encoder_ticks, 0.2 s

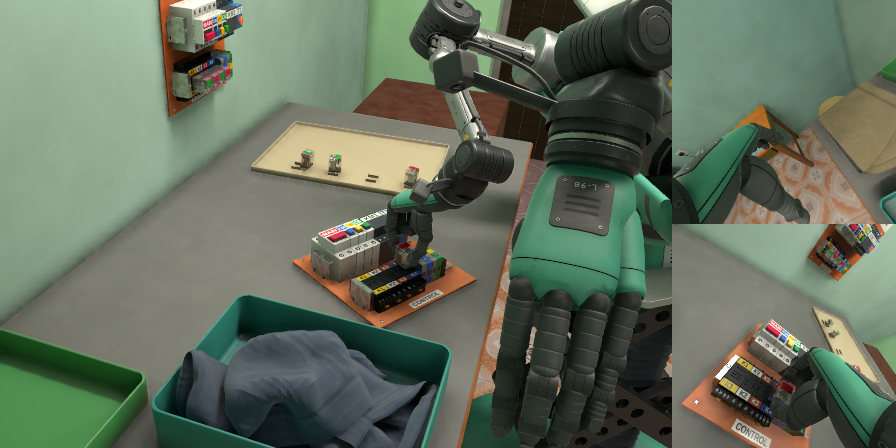R joints 122 1 -107 102 87 -102 151, 433 40 69, 2 1 -100, 58 -81 0, 13, tips 16 27 124, 15 65 125, 7 45 63, -10 43 56, -22 42 51. L joints 130 78 -80 86 55 -111 55, 471 577 326, -1 1 -100, -42 -91 -1, 96, tips 15 12 123, 21 -106 124, 4 -106 125, -13 -107 122, -28 -104 102. Torso joints 168. Base. Camera 641 903 628, -9 -86 -50, -100 8 4
3438,2061,826,3204,3037,887,3763,13,16,27,124,15,65,125,7,45,63,-10,43,56,-22,42,51,3529,2935,1135,3022,2672,790,2674,96,15,12,123,21,-106,124,4,-106,125,-13,-107,122,-28,-104,102,168,0,0,2048

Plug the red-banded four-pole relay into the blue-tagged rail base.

3436,2060,827,3201,3037,889,3761,0,17,35,122,16,56,123,7,45,63,-11,43,55,-21,41,51,3529,2935,1135,3022,2672,791,2674,96,15,12,123,21,-106,124,4,-106,125,-13,-107,122,-28,-104,102,168,0,0,2048
